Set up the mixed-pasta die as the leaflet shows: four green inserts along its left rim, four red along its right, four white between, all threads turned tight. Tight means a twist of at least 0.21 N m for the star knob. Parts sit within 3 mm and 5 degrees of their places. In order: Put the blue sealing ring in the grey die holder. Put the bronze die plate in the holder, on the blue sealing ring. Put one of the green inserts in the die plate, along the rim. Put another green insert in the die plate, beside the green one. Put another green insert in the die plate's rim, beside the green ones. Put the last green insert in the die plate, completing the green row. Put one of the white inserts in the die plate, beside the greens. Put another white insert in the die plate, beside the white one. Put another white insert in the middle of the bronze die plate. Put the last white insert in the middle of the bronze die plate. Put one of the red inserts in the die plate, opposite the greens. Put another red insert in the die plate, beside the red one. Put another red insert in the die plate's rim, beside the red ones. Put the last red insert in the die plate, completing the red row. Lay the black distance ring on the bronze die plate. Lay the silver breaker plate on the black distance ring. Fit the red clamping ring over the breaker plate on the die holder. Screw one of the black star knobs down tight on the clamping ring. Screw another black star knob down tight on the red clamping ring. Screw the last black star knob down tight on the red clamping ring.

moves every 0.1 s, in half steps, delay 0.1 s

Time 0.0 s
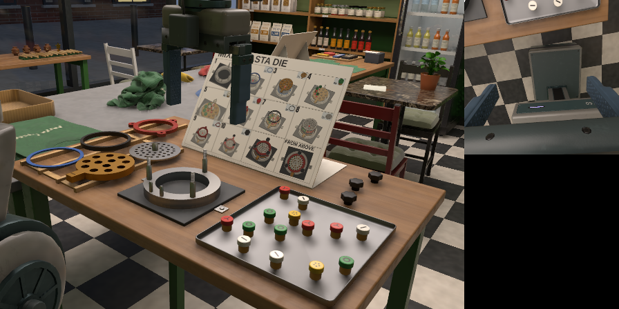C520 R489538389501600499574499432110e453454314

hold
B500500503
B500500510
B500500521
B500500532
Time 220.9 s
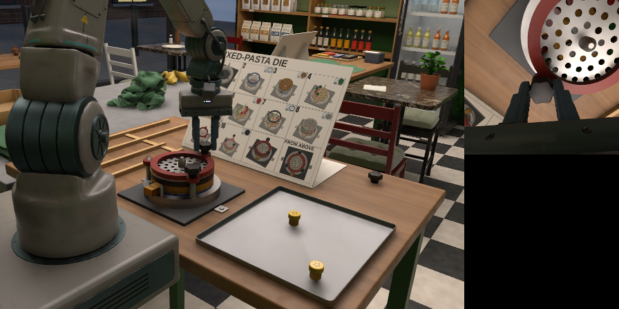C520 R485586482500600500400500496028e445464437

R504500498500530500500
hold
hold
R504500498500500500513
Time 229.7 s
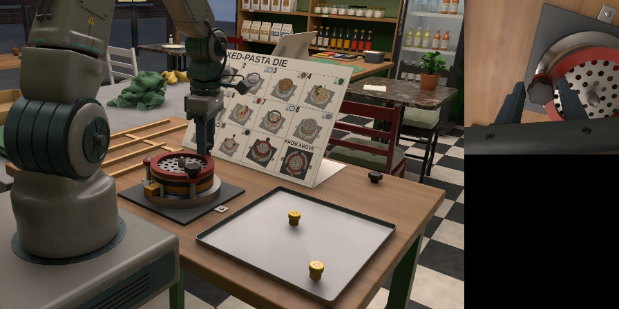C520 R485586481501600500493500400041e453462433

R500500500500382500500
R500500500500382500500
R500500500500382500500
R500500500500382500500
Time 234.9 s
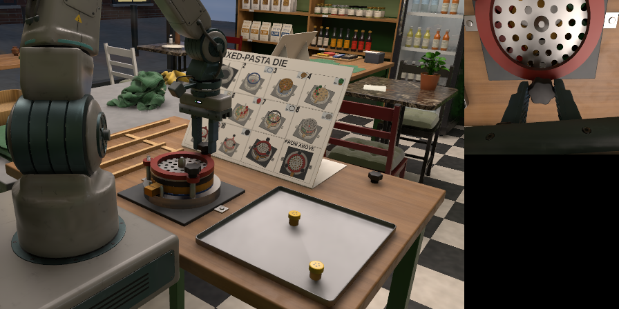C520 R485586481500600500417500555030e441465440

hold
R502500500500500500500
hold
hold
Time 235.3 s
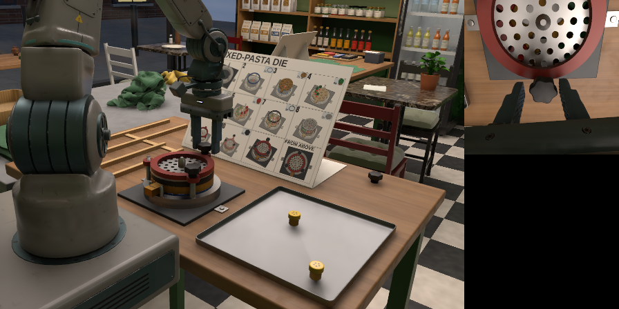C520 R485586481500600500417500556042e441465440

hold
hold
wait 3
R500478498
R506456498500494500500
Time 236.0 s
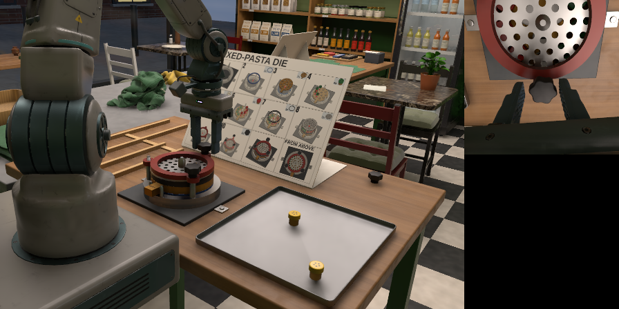C520 R485585481500600500417500556042e440464439

R528458494500474500500
R558476490500454500504
R588496486500432500500
R608508480498412500500
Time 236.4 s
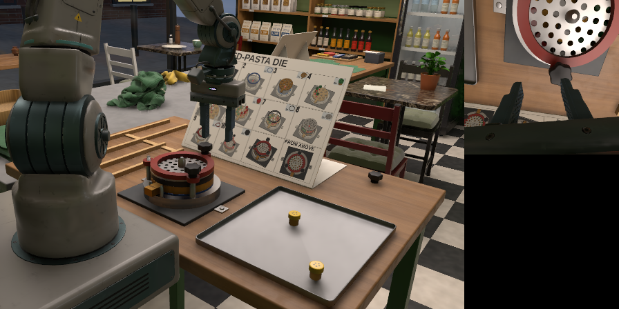C520 R497579479500600500403500526046e446463436

R620516478500402498500
R624518478500398500500
R624518478500396500500
R624518478500396500500
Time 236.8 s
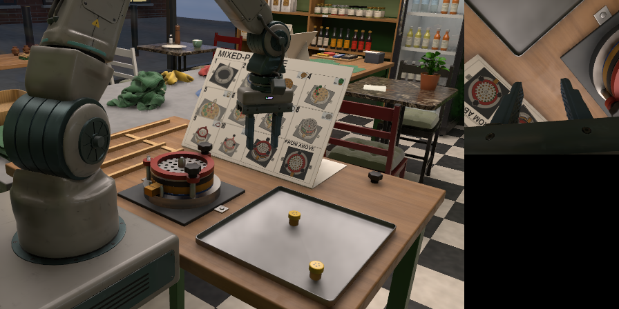C520 R523582475500600500412500453046e465469440

R624518476500398498500
R624518478500398500500
R624518480500396500500
R624520482502394500500
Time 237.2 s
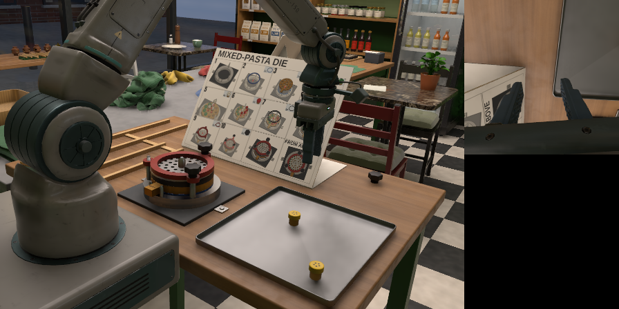C520 R550586471500600499470499405046e486478439

R620520494502392498500
R616520512502390498500
R602520542500390498500
R586520566500394498500
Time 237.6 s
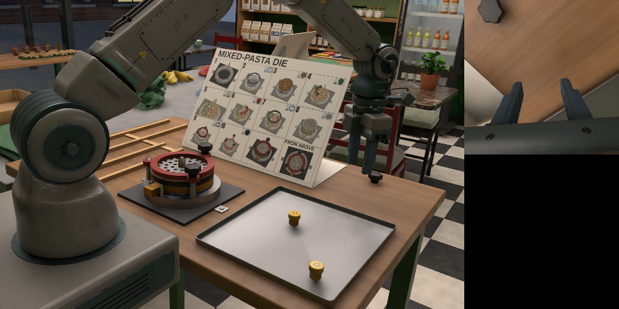C520 R575590473500600500549500413046e506494436

R564518578500406498500
R546516574500424500500
R528516556500448500500
R516518536502470498500
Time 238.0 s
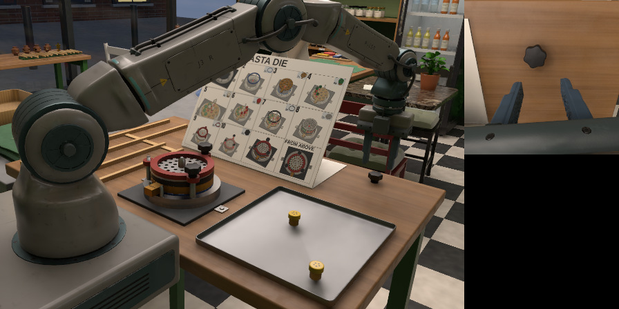C520 R587594488499600499589500454046e516515441

R508512516502486498500
R502504506
hold
hold
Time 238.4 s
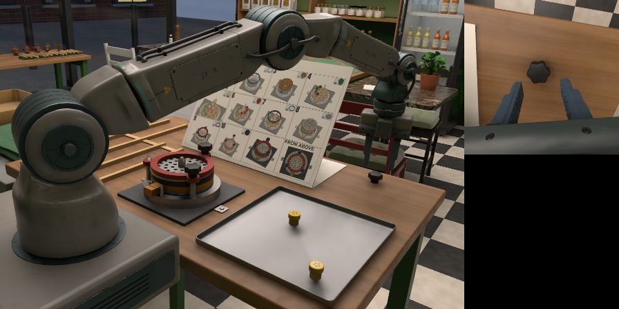C520 R588595490500600500591500459046e516518443

R500498508
R500498514
R498500512
hold
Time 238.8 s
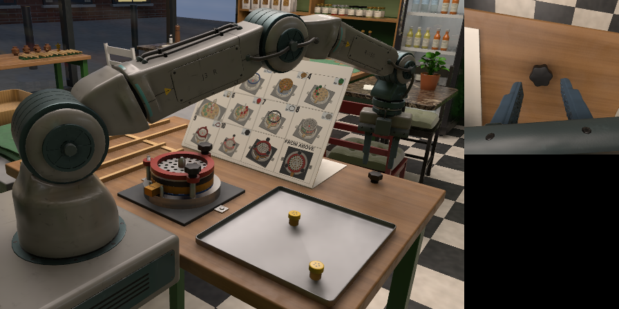C520 R588595492500600500591500459046e516520444

R500498500
hold
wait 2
R502520502
R502538502500498500500
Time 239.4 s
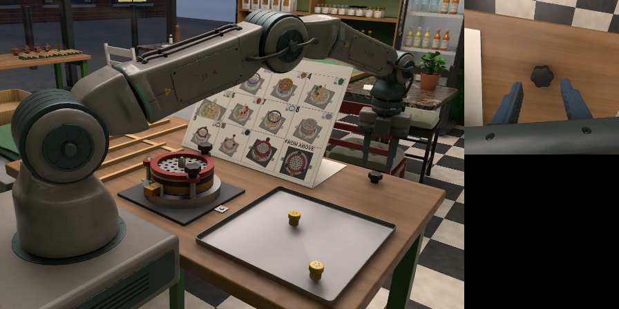C520 R588595492500600500591500459046e516521444

R502546502
R502538502
R502522502
hold
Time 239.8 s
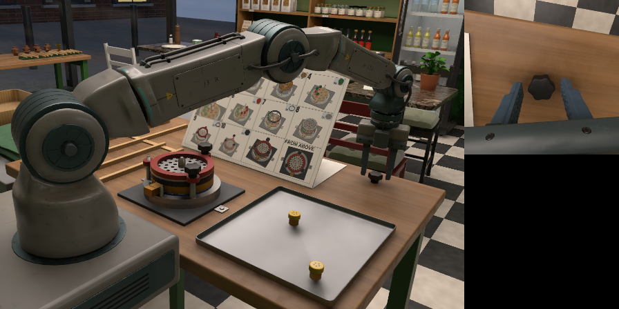C520 R588604492500600500592500460046e518526445

hold
R498498500500500500460
R500500500500500500460
R500500500500500500473
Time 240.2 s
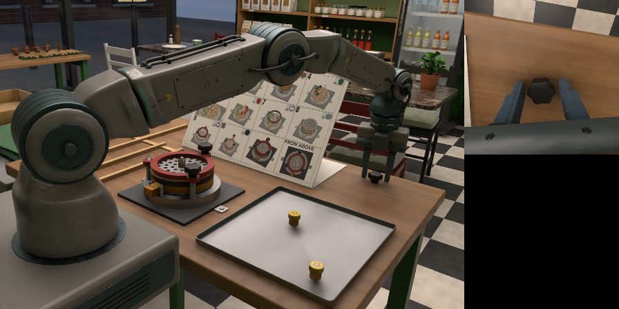C520 R588604493500600500592500460027e518526445

hold
hold
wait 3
R494478492500494500500
R486456478500484500500
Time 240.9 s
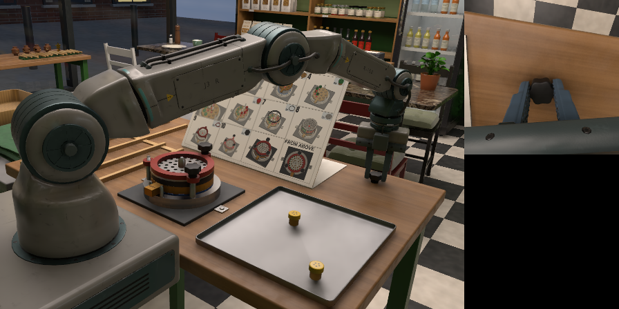C520 R588603492500600500592500462028e517523444

R470450450500464500500
R452462424500444500500
R430468412500428500500
R412466414500416500500
